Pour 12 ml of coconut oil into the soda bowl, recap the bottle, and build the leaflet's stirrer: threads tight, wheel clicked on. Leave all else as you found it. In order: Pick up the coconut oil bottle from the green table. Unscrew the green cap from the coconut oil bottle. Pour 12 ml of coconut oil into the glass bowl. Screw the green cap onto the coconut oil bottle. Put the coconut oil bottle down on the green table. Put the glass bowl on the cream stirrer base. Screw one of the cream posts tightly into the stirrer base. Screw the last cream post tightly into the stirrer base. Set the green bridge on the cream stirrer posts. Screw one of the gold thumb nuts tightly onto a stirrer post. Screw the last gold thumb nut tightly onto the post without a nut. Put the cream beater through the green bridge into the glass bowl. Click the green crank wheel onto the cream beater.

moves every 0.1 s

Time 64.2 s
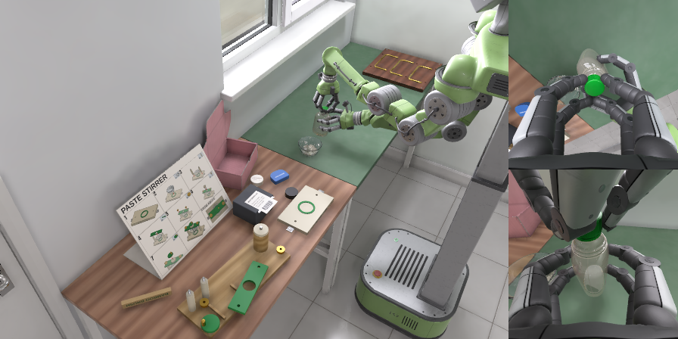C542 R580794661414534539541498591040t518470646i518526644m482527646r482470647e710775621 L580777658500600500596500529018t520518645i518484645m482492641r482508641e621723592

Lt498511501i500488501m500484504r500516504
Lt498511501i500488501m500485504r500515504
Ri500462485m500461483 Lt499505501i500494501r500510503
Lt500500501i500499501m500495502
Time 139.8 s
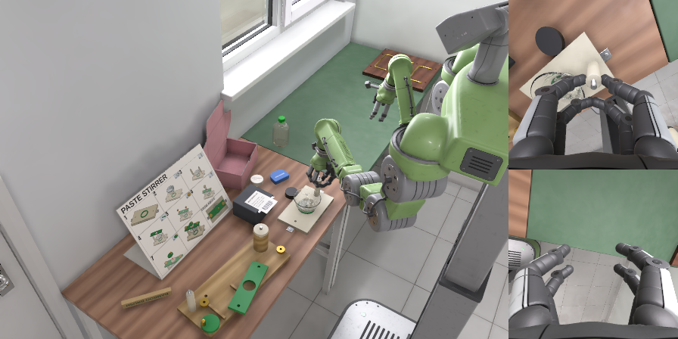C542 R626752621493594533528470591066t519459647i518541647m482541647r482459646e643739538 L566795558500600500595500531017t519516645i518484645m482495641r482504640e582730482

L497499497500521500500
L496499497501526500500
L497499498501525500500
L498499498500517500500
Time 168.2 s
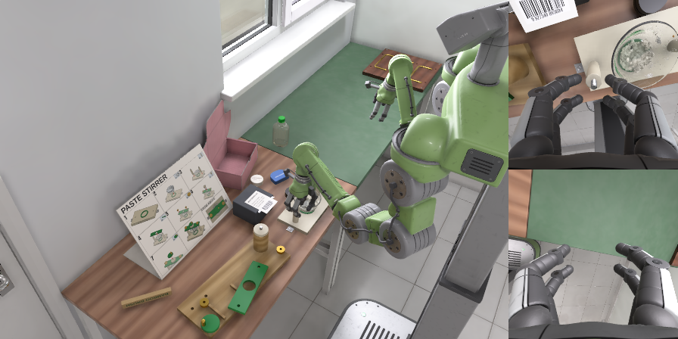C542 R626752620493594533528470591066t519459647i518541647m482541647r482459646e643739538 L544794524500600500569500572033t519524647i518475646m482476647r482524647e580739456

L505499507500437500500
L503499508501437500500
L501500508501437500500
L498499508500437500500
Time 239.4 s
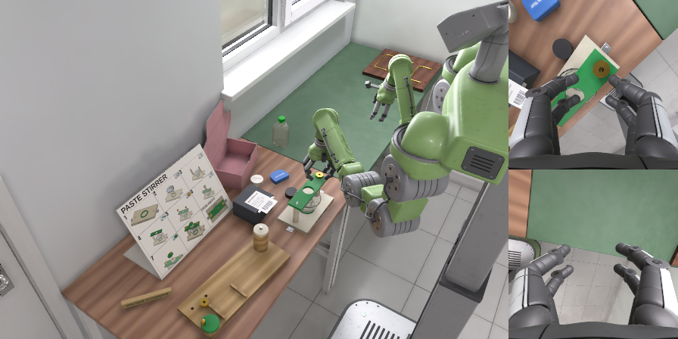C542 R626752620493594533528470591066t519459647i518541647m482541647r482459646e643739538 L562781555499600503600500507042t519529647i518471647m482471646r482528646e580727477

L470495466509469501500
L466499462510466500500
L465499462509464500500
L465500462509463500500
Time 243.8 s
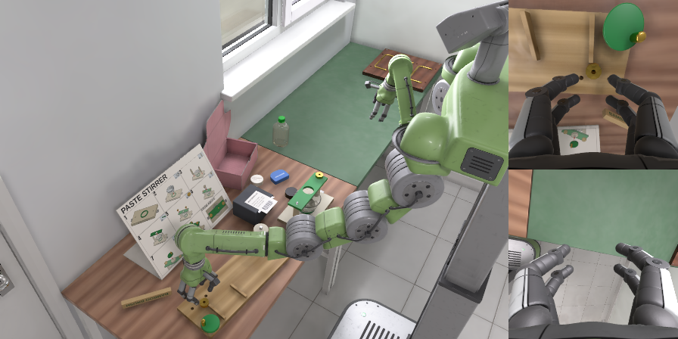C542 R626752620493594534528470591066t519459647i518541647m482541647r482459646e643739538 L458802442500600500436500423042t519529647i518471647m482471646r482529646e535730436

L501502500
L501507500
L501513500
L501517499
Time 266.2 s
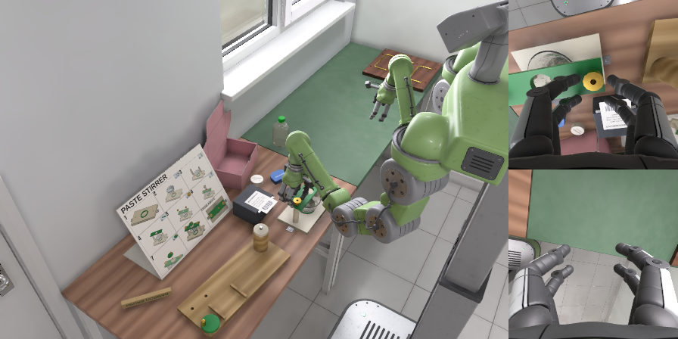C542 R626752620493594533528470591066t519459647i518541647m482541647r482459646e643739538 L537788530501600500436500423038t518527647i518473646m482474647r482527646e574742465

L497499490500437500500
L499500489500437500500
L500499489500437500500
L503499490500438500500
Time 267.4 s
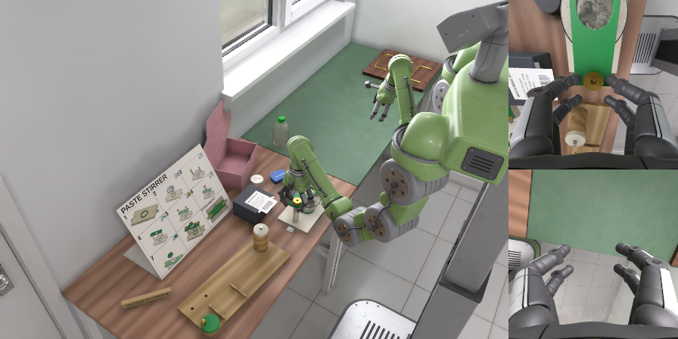C542 R626752620493594533528470591066t519459647i518541647m482541647r482459646e643739539 L538788524500600500582500443036t518526647i518474646m482475647r482526646e576747460

L502499497t500495500i500505500m500505500r500495500
L501500499500498500500t500501500m500505500r500495500
L500500499500504500500t500501500i500499500m500505500
L497500501500524500500t500486495i500519493m500516493r500483493
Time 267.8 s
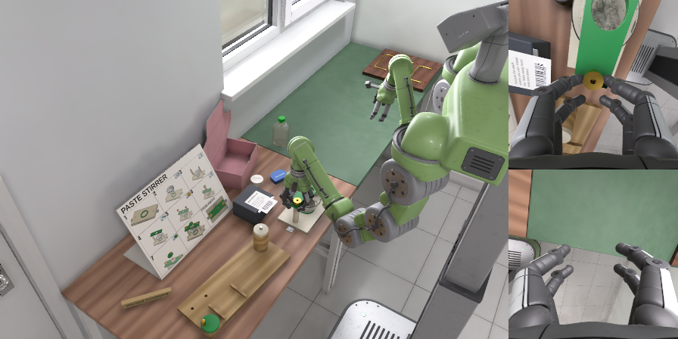C542 R626752620493594533528470591066t519459647i518541647m482541647r482459646e643739539 L539788523500600500592500462027t518521647i518479647m482481647r482518647e576747460

L494499503500547500500t500474489i500535483m500531484r500468483
L494499505500560500500t500468483i500544474m500537476r500462475
L495499507500563500500t500472486i500539478m500523486r500477486
L497499508501563500500t500475488i500536482m500519490r500481490
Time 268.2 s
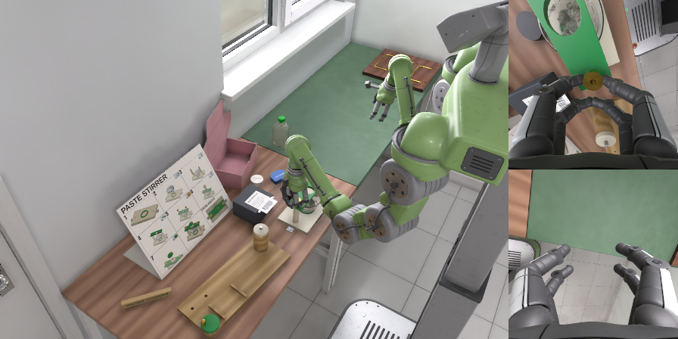C542 R626752620493594533528470591066t519459647i518541647m482541647r482459646e643739539 L537788525500600499550499414021t518518646i518481646m482494641r482504641e575745462

L499499508501563500500t500477490i500532485m500516493r500484492
L501499508501563500500t500479491i500530486m500513494r500486493
Re500501500 L503499508500563500500t500481492i500528488m500512494r500488494e499490506
L506499507500563500500t500482493i500526489m500510495r500490495
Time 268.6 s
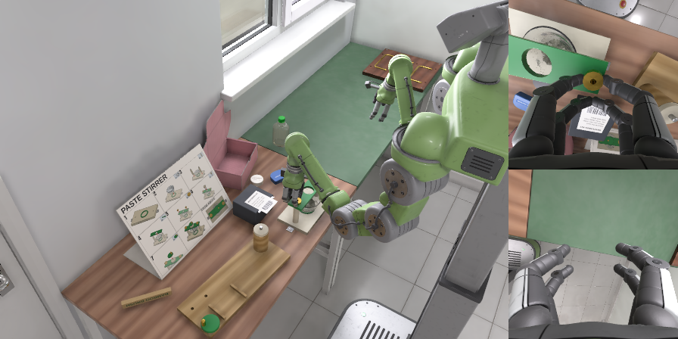C542 R626752620493594533528470591066t519459647i518541647m482541647r482459646e643739539 L536788529500600500454500411022t518518646i518480646m482494642r482504642e574742464

L507499506500563500500t500483494i500524490m500508496r500492496
L509499504500563500500t500484494i500523491m500507497r500493497
L509499502501563500500i500521492m500506497r500494497
L510499500501563500500t500485495i500520493m500505498r500495498
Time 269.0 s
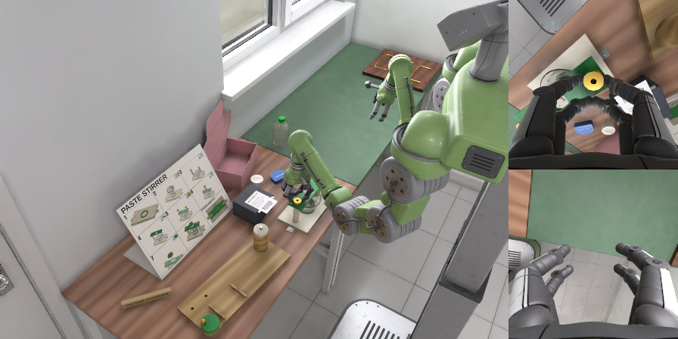C542 R626752620493594533528470591066t519459647i518541647m482541647r482459646e643739539 L540788532500600500402500481022t518519647i518481646m482493642r482505642e575740465

L510499498500563500500t500486495i500519493m500504498r500496498
L510499496500563500500t500487496i500518494m500503499r500497499
L509499494500562500500t500488495i500517494m500502499r500498499
L507499492500563500500t500488496i500516495m500501500r500499500
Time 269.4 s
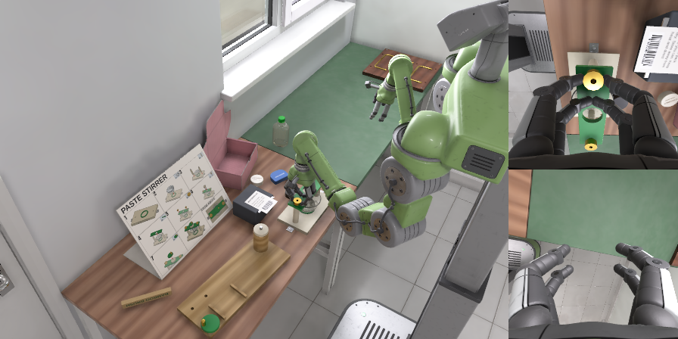C542 R626752620493594533528470591066t519459647i518541647m482541647r482459646e643739539 L543788531500600500417500556023t518519647i518480647m482493642r482505642e577739462

L506500491500563499500t500489496i500515495r500499500
L504500490500563500500i500514495m500500501r500501500
L502500489500562500500t500490497
L499500489500563500500t500491497i500513496m500499500r500501500
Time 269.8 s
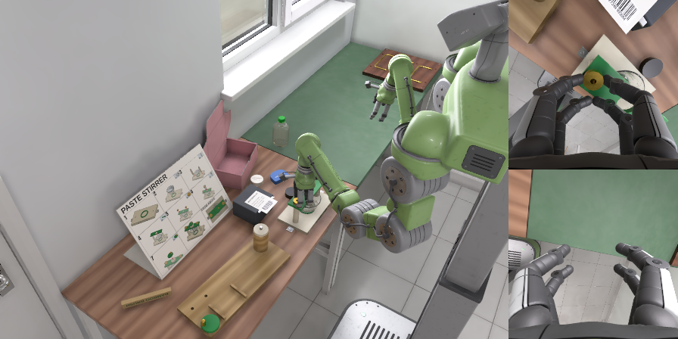C542 R626752620493594533528470591066t519459647i518541647m482541647r482459646e643739539 L545788527500600500502500600023t518519647i518480647m482492644r482506643e579737459

L497500489500563500500i500512496
L495499490500563500500m500499500r500501501
L494500492500563500500
L492500493500563500500i500513496r500499500
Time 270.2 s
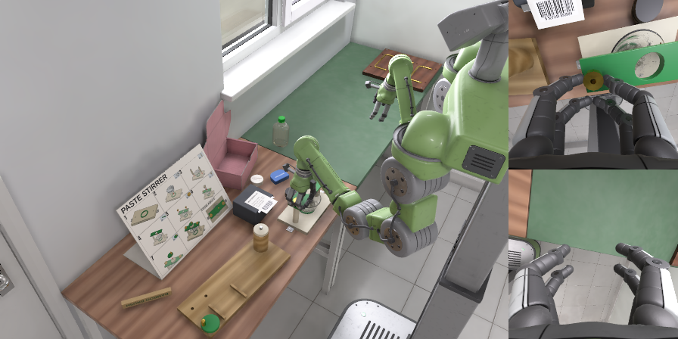C542 R626752620493594533528470591066t519459647i518541647m482541647r482459646e643739539 L543788524500600500579500561023t518519647i518480647m482491643r482507643e579734456

L492500495500558500500
L495499497500538500500
hold
hold
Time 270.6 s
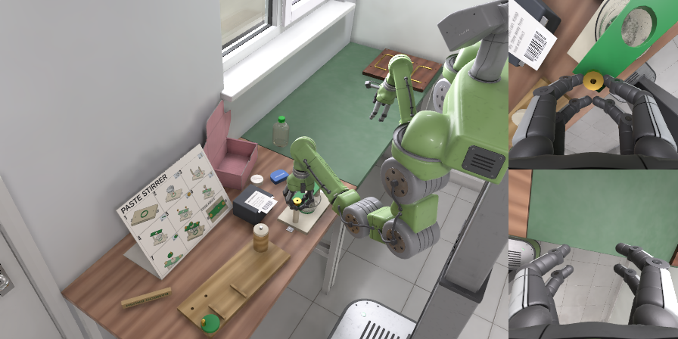C542 R626752620493594533528470591066t519459647i518541647m482541647r482459646e643739539 L541788523500600500599500510023t518519647i518480647m482491643r482506643e579732456

L500500499500500500500i499512496r500501500
hold
Lt500493498i500509497
Lt500498499i500503499
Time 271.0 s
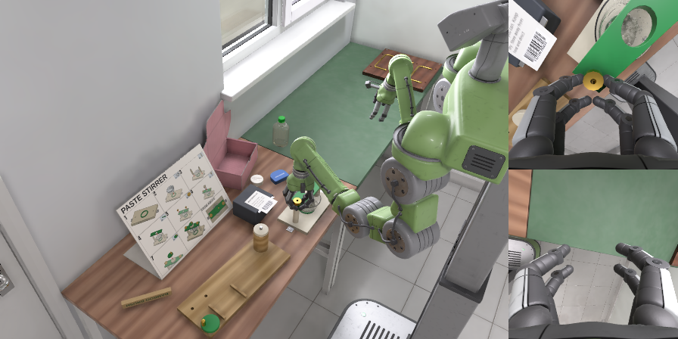C542 R626752620493594533528470591066t519459647i518541647m482541647r482459646e643739539 L541788523500600500600500510024t518519647i518480647m482491643r482507643e579732456

Lt500501500i500499500
Lt500501500i500499500m500498500r500501500
Lt500502500i500498500m500497500r500502500
Lt500502500i500498500m500496500r500503500
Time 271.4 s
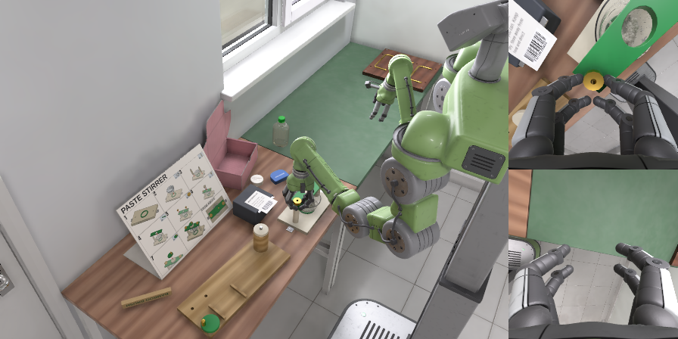C542 R626752620493594533528470591066t519459647i518541647m482541647r482459646e643739539 L541788523500600500600500510027t518521647i518478647m482490644r482508643e579732456

Lt500506500i500495500m500492501r500509501
Lt500506499i500494499m500488502r500515502
Lt500504500i500496500m500488503r500515503
Lm500491502r500511502
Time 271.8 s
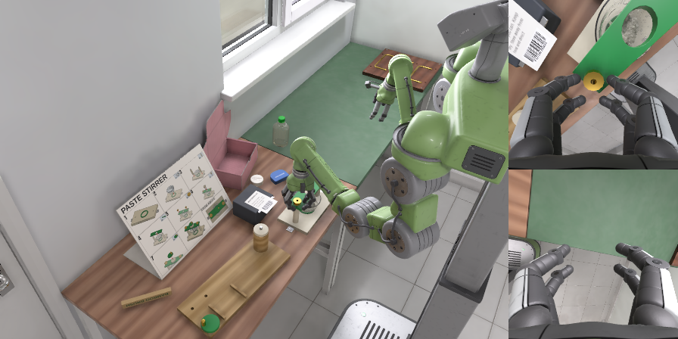C542 R626752620493594533528470591066t519459647i518541647m482541647r482459646e643739539 L541788523500600500600500510038t518527647i518473647m482479645r482520645e579732456

Lm500495501
Lr500503501
L500499498m500498501
Lm500499500
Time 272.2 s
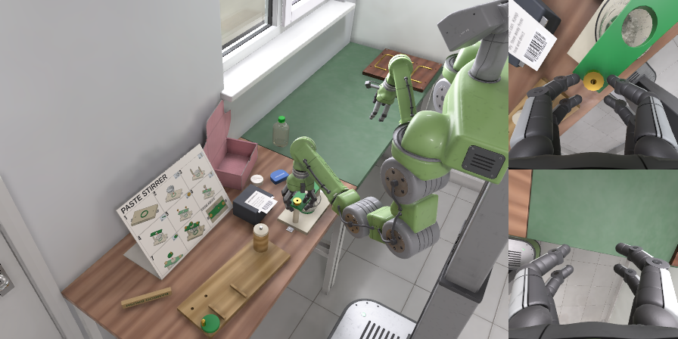C542 R626752620493594533528470591066t519459647i518541647m482541647r482459646e643739539 L541788523500600500600500510039t518527647i518472647m482474646r482526646e579732456

Lm500499500r500501500
hold
L501499499500496500500
L504499500500477500500
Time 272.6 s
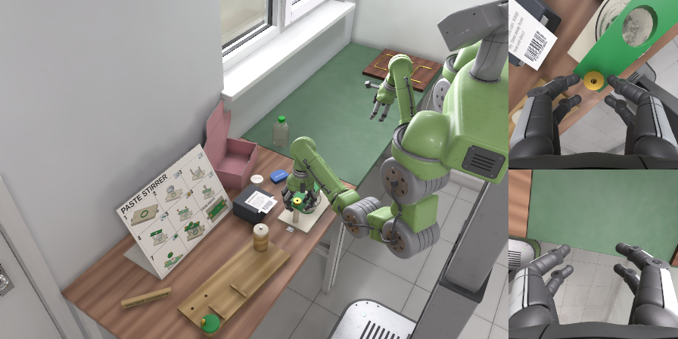C542 R626752620493594533528470591066t519459647i518541647m482541647r482459646e643739539 L541788523500600500599500510039t518527647i518472647m482473646r482527647e579732456

L507500502500455500500
L509500503500442500500
L508499505500438500500
L506499506500437500500
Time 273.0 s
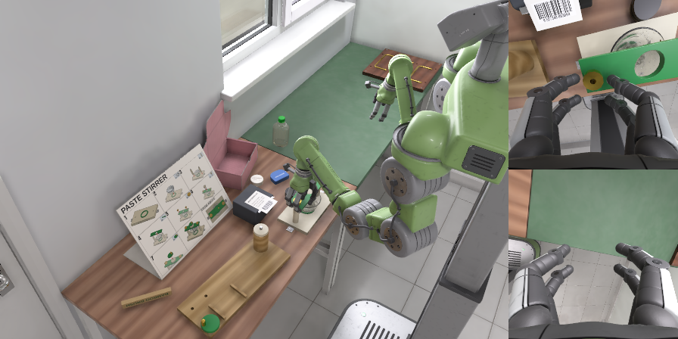C542 R626752620493594533528470591066t519459647i518541647m482541647r482459646e643739539 L544788524500600500566500575039t518527647i518472647m482473646r482527647e579735457

L504500507500437500500
Re500501500 L502500508500437500500e498502507
L500499508500437501500
L498499508500437501500
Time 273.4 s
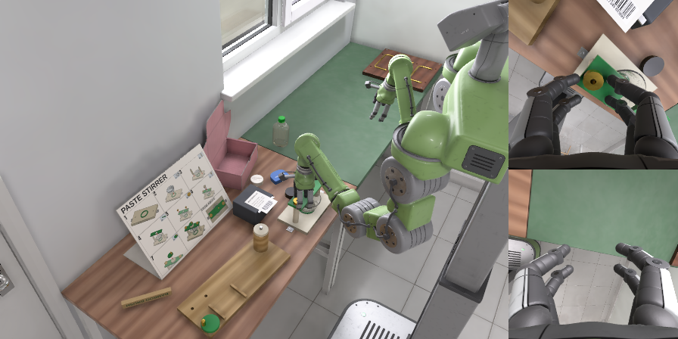C542 R626752620493594533528470591066t519459647i518541647m482541647r482459646e643740539 L545788528500600500483500599039t518527647i518472647m482473646r482527647e579737460

L496499507500437500500
L494499506500437500500
L493500504500437500500
L492500503500437500500
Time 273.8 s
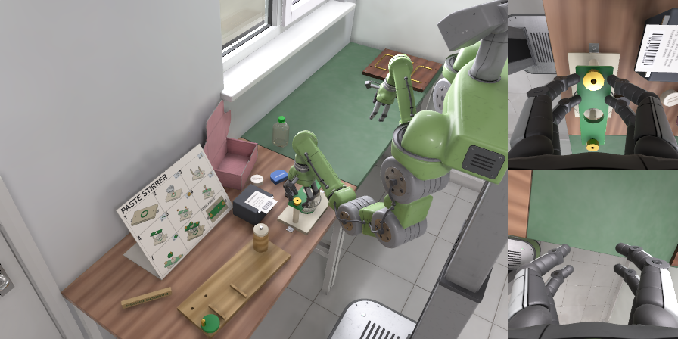C542 R626752620493594533528470591066t519459647i518541647m482541647r482459646e643740539 L543788531500600499412501548039t518527647i518472647m482473646r482527647e577738463

L491499501500437500500
L491498499500437501500
L491499496500437501500
L492500494500437500500
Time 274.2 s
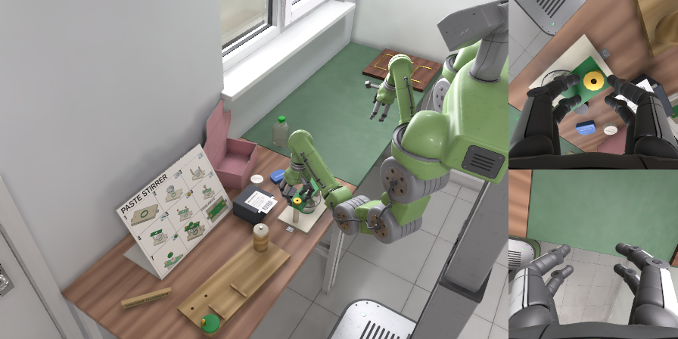C542 R626752620493594533528470591066t519459647i518541647m482541647r482459646e643740539 L539788531500600499407500462039t518527647i518472647m482473646r482527647e575740465

L493500493501437500500
L494499491500437500500
L496499490500437500500
L498500489500437500500
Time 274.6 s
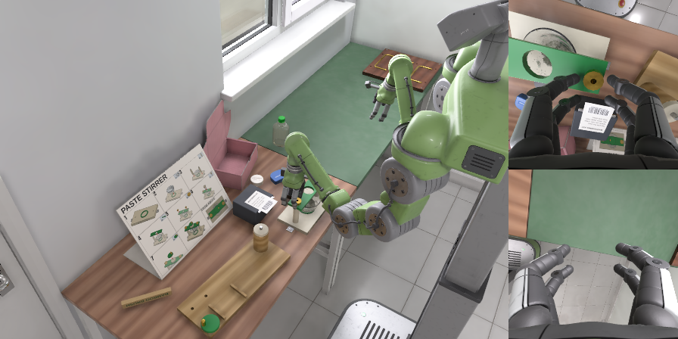C542 R626752620493594533528470591066t519459647i518541647m482541647r482459646e643740539 L536788528500600500472500404039t518527647i518472647m482473646r482527647e574742463

L501500489500437500500
L503499490500437500500
L504499491500441500500
L503500494500462500500
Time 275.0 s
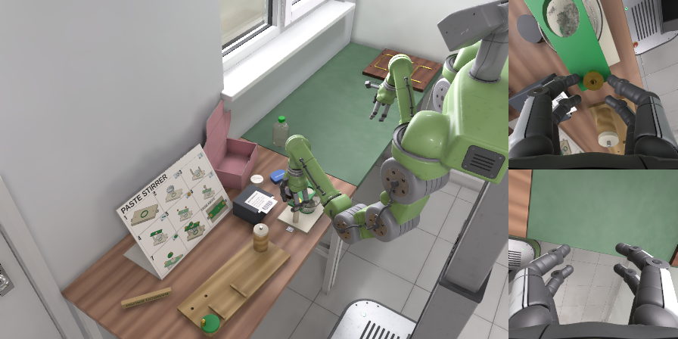C542 R626752620493594533528470591066t519459647i518541647m482541647r482459646e643740539 L537788525500600500547500412039t518527647i518472647m482473646r482527647e575745461

hold
L500499498500498500500
hold
hold
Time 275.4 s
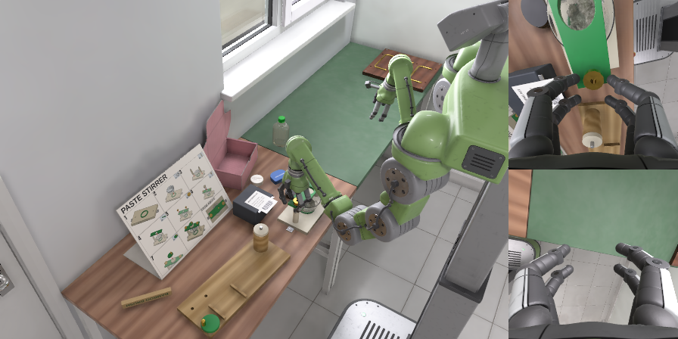C542 R626752620493594533528470591066t519459647i518541647m482541647r482459646e643740539 L537788524500600500566500425039t518527647i518472647m482473646r482527647e575745460

L504500497500477500500t500496499i500504499m500502500r500497500
L506500495500457500500t500494499i500509499m500508500r500492500
L505499496500465500500t500494500i500506500m500510500r500490500
L502499497500485500500t500495500i500505500m500505500r500495500
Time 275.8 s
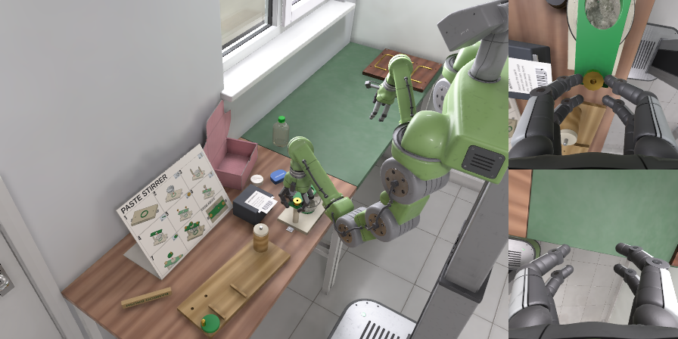C542 R626752620493594533528470591066t519459647i518541647m482541647r482459646e643740539 L538788523500600500589500454030t518523646i518477646m482477647r482523647e576746459

Lt500495500i500505500m500505500r500495500
L500500499500504500500t500495500i500505500m500505500r500495500
L497500501500523500500t501500500i500501500
L495500503500544500500t500486494i500520492m500517492r500482492
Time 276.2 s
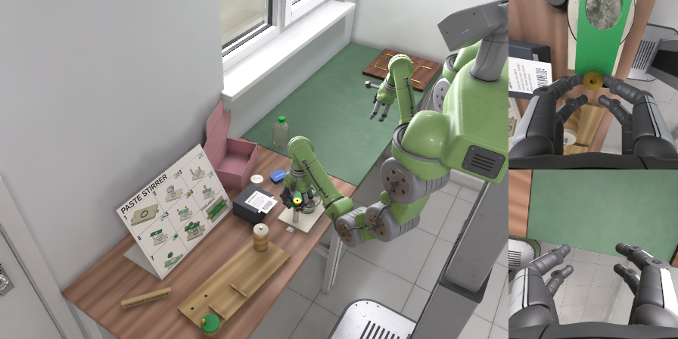C542 R626752620493594533528470591066t519459647i518541647m482541647r482459646e643740539 L539788523500600500589500455025t518520647i518479647m482484647r482516647e576746460

L494500505500557500500t500474487i500537480m500532481r500467481
L495499507500562500500t500467482i500545471m500538473r500462473
L497499508500563500500t500469483i500544472m500529480r500471479
L499498508501563500500t500468482i500544472m500530480r500471480
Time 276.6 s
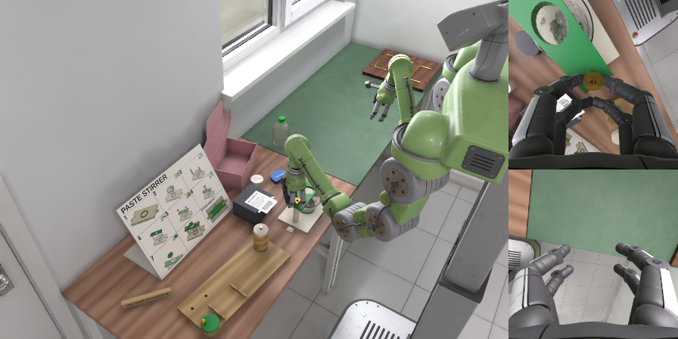C542 R626752620493594533528470591066t519459647i518541647m482541647r482459646e643740539 L536788526500600499529499404021t518518646i518481646m482495641r482505641e575744462

L501498508501563500500
L503498508501563500500
L505498507500563500500
L507498506500563500500
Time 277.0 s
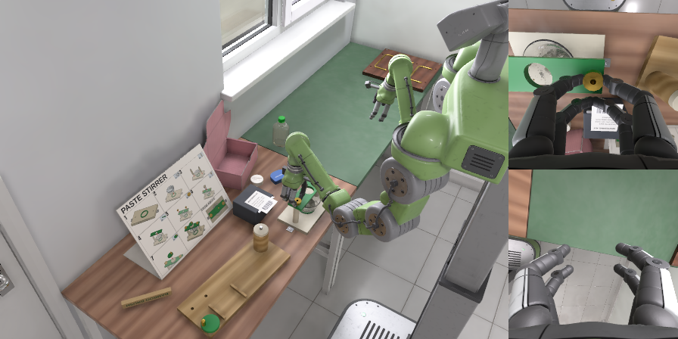C542 R626752620493594533528470591066t519459647i518541647m482541647r482459646e643740539 L537788530500600500435500424021t518518646i518481646m482495641r482505641e574741464

L509498504500563500500
L509498502500563500500
L510498500500562499500t500469483i500544473m500528481
L510498498500562499500
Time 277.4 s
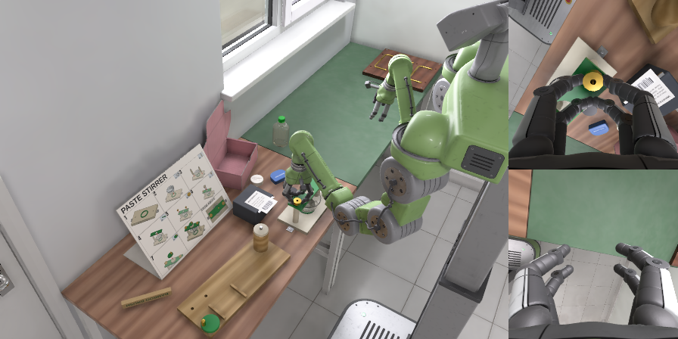C542 R626752620493594533528470591066t519459647i518541647m482541647r482459646e643740539 L540788531500600499400500503021t518518646i518481646m482495641r482505641e576740464

L510498496501563500500
L509498494501563500500
L508498492500563500500
L506499491500563500500
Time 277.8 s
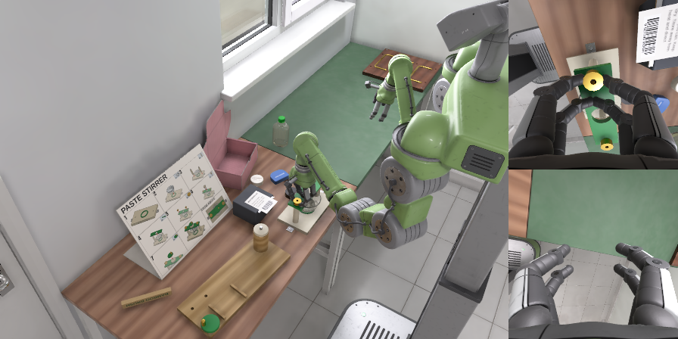C542 R626752620493594533528470591066t519459647i518541647m482541647r482459646e643740539 L544788530500600500440500580021t519518646i518481646m482495641r482505641e578738462

L504499490500563500500
L502498489500563500500
L500498489500563500500
L497499489500563500500
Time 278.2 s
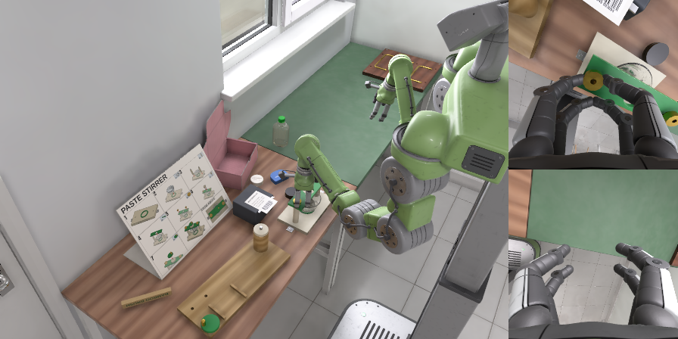C542 R626752620493594533528470591066t519459647i518541647m482541647r482459646e643740539 L545788526501600500524500597021t519518646i518481646m482495641r482505641e579737458

L496499490500562501500
L495499492500556501500
L497499495500536500500i501544473r500472481
L498499497i501544473
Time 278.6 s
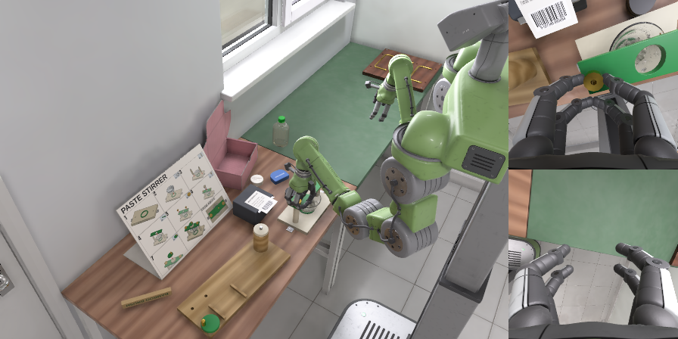C542 R626752620493594533528470591066t519459647i518541647m482541647r482459646e643740539 L543788524500600500582500557020t520518646i518482646m482495641r482505641e579734457

hold
Lt499470484i500541475m500527482
Lt499477489i500532483m500521487r500478487
Lt500492497i500512496m500508496r500492496
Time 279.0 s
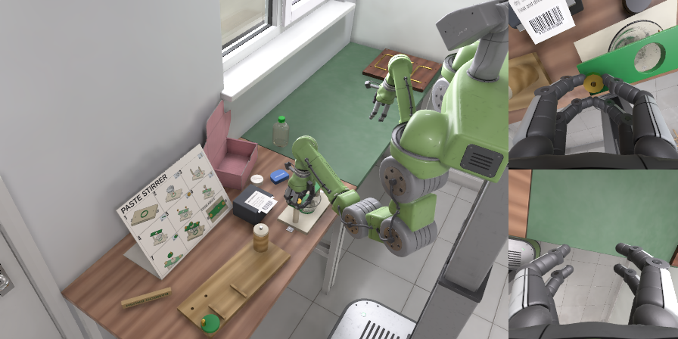C542 R626752621493594533528470591066t519459647i518541647m482541647r482459646e643740539 L542788524500600500584500554020t520518646i518482646m482495641r482505642e579734456

Lt500501500i500500501m500500501r500501500
Lt500501500i500499500m500499500
Lt499501500i500499500m500499500r500501500
Lt499501499i500499499m500498499r500501499
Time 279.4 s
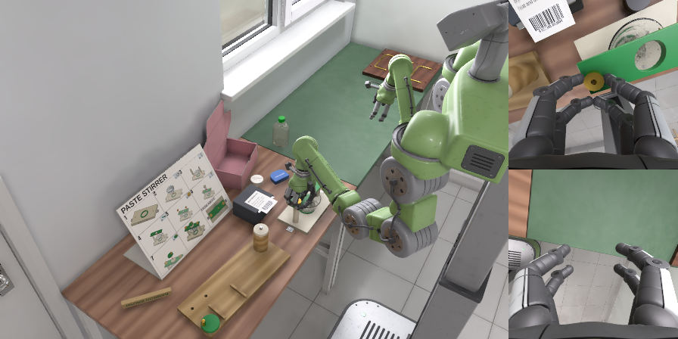C542 R626752620493594533528470591066t519459647i518541647m482541647r482459646e643740538 L543788523500600500584500554026t520521647i518479647m482493642r482507642e579734456

L501500498t499504499i500496499m500492501r500507501
Lt499508500i500493499m500485503r500515503
Li500493500m500484504r500516504
Lt499503501i500496500m500487503r500513503
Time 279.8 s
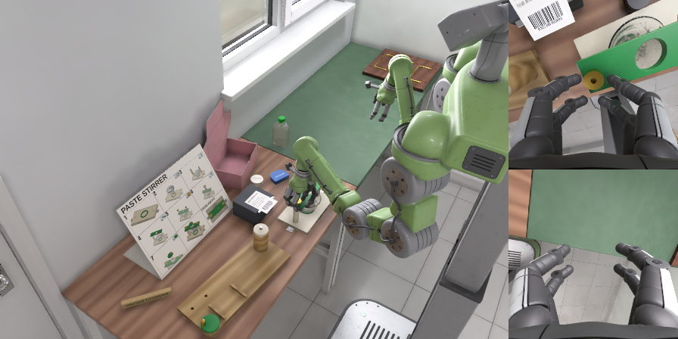C542 R626752620493594533528470591066t519459647i518541647m482541647r482459646e643740539 L543788523500600499584500555039t519528646i518473646m482481645r482519645e579734456

Lt500499501i500499501
Lt500498500i500501500m500496501r500504501
hold
hold
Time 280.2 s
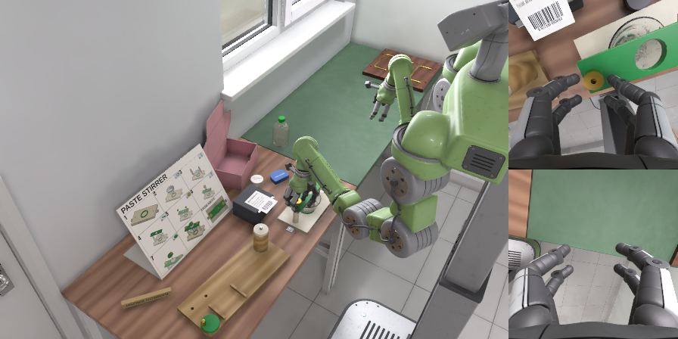C542 R626752620493594533528470591066t519459647i518541647m482541647r482459646e643740539 L543788523500600499584500555039t519527647i518473647m482474646r482526646e579734456

Lr500501500
Lm500499500
L501499499501498500500
L502499501501484500500
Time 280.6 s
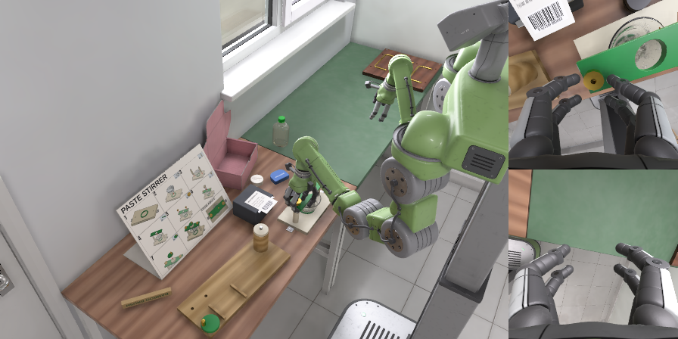C542 R626752620493594533528470591066t519459647i518541647m482541647r482459646e643740539 L543788523500600500584500555038t519527647i518473646m482474646r482527647e579734456

L504500502500468500500
L505500505500452500500
L505500506500442500500
Re500501500 L503499508500438500500e498502508
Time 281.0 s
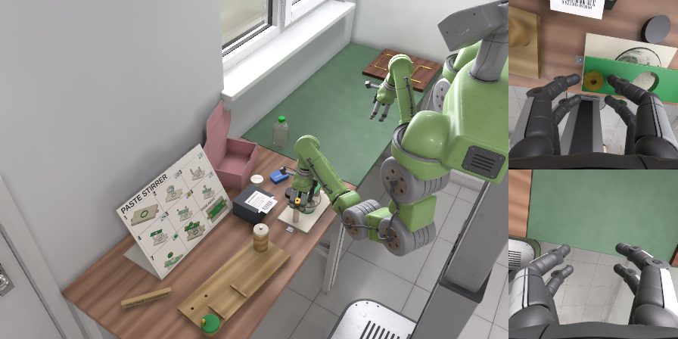C542 R626752620493594533528470591066t519459647i518541647m482541647r482459646e643740539 L545788526500600500536500593038t519527647i518473646m482473646r482527646e579736458

L501499508500437500500
L499499508500437500500
L497499507500437500500
L495499507500437500500
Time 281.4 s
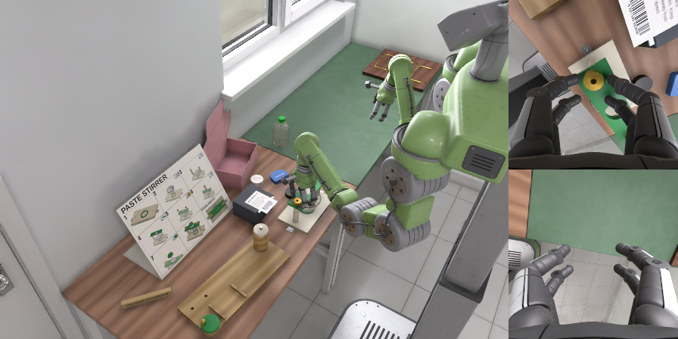C542 R626752620493594533528470591066t519459647i518541647m482541647r482459646e643740539 L544788529500600500450500587038t519527647i518473646m482473646r482527646e578737461

L494500505500438500500
L493499503500446500500
L494499501500456500500
L497499500500474500500
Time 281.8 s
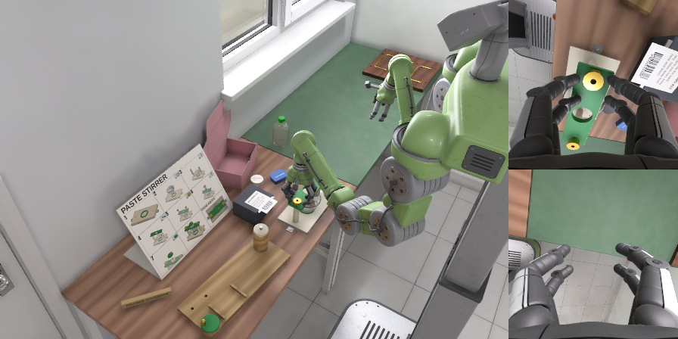C542 R626752620493594533528470591066t519459647i518541647m482541647r482459646e643740539 L542788531500600500404501528038t519527647i518473646m482473646r482527646e576739464

hold
hold
hold
L499499499500494501500t500495500i500505500m500505500r500495500
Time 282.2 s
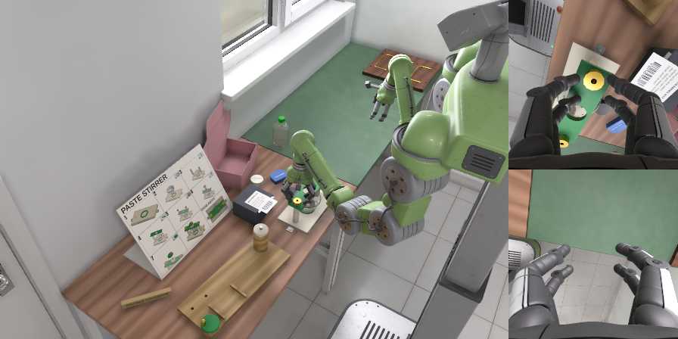C542 R626752620493594533528470591066t519459647i518541647m482541647r482459646e643740539 L541788531501600500402501519038t519527647i518473646m482473646r482527646e576739464

L498499499501488501500t500489500i500511500m500511500r500489500
L499499499501490500500t500491500i500509500m500509500r500492500
Lt500491497i500514496m500514496r500486496
Lt500479490i500530485m500528486r500472486
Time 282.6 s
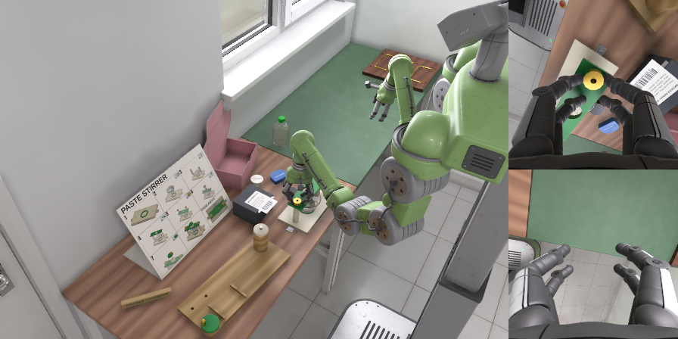C542 R626752620493594533528470591066t519459647i518541647m482541647r482459646e643740539 L541788532500600500400500507026t519521647i518479647m482483646r482517646e576739464

Lt500468481i500545471m500540473r500459473
Lt500467481i500545470m500534476
L501499499500502500500t499464480i500548469m500531479r500469479
L502498499500511500500
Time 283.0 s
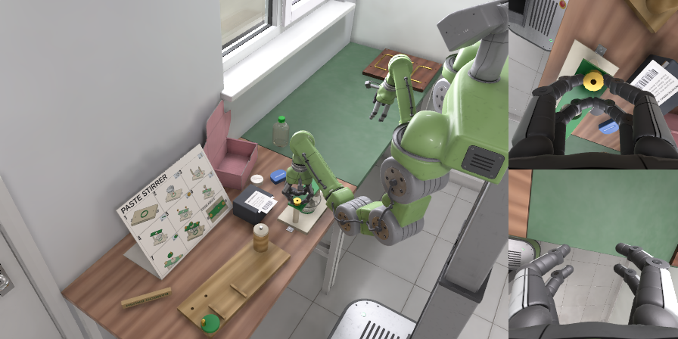C542 R626752620493594533528470591066t519459647i518541647m482541647r482459646e643740539 L541788531500600500400500508022t519519645i518480646m482495640r482505640e576739464

L504498499500520501500t499466481
L505498500500526501500r500469478
L505498501500526500500t500467482i500545471m500530479r500470479
L504498502500518500500t499468482i500543472m500528480r500472480
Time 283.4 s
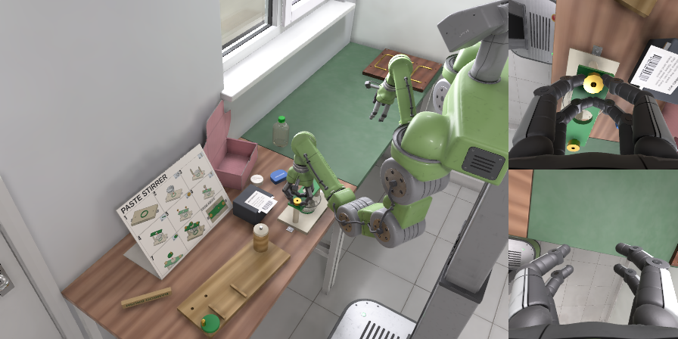C542 R626752620493594534528469591066t519459647i518541647m482541647r482459646e643740539 L542788530500600500408500538019t520518645i518482645m482495641r482505641e577739463

Lt499469484i500542474m500527482r500473482
Lt498470485i500541475
Lt498471485m500526483r500474483
Lt498478490i500532484m500520489r500480489
